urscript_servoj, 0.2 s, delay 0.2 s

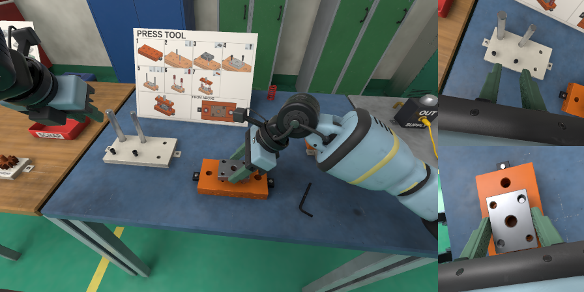R joints 93 24 -66 97 -97 76 -26, 508 7 60, 0 53 -85, 100 2 1, 58. L joints 125 69 -79 128 73 -89 -114, 493 323 206, 54 8 -84, 15 -99 1, 28. Torso joints 401. Base. Head 7 46. Camera 196 10 457, 69 8 -72, 12 -99 0
servoj([1.6286, 0.4242, -1.1546, 1.6897, -1.6952, 1.3241, -0.4568]) # right
rq_move(121) # right
servoj([2.1753, 1.2077, -1.3770, 2.2345, 1.2705, -1.5582, -1.9883]) # left
rq_move(191) # left
set_torso([0.401])
set_base([0.000, 0.000, 0.0000])
set_head([0.1197, 0.7978])

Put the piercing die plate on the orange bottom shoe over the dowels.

servoj([1.6088, 0.4253, -1.1636, 1.6853, -1.7090, 1.3055, -0.4680]) # right
rq_move(144) # right
servoj([2.1750, 1.2085, -1.3771, 2.2353, 1.2704, -1.5578, -1.9882]) # left
set_base([0.000, 0.000, -0.0002])
set_head([0.1177, 0.7974])
